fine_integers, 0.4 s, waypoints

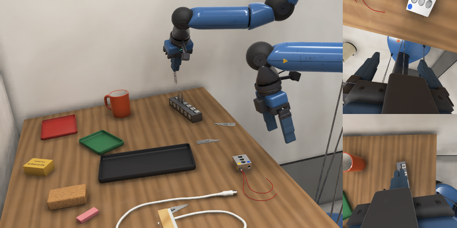R 602 -346 170, 16 -47 -87, -94 -33 0, 1. L 357 130 95, -21 6 -98, 17 -98 -10, 94. Base. Camera 680 1139 628, -3 -92 -40, -99 8 -11
60205,-34618,17038,22693,-16023,6013,78,35698,13005,9452,-30320,-2702,3153,9400,0,0,0

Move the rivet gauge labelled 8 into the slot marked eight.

60909,-36746,12193,22686,-16005,6062,0,35689,13013,9448,-30317,-2702,3155,9400,17,-5,0
